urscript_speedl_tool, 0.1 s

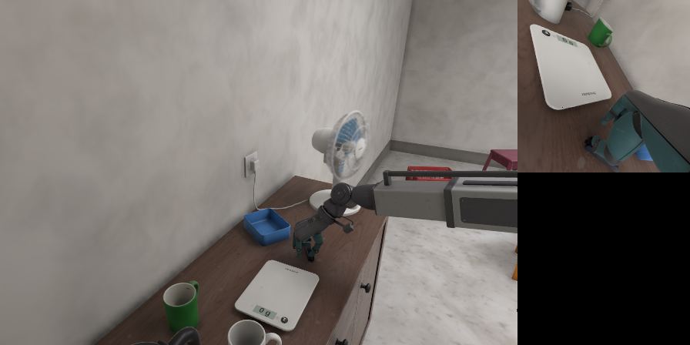R 138 659 837, -1 100 8, -99 0 -11, 9, tips 16 29 121, 15 69 123, 6 36 86, -9 31 78, -18 32 70. Camera 689, -1 41 91, 100 1 0

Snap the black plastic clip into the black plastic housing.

speedl(in_tool([0.007, 0.003, 0.048, 0.00, 0.00, 0.00]), a=5)
rq_move(223)
set_thumb([-0.005, -0.007, 0.009])
set_index([0.000, 0.000, 0.000])
set_middle([0.000, 0.000, 0.000])
set_ring([0.000, 0.000, 0.000])
set_little([0.000, 0.000, 0.000])
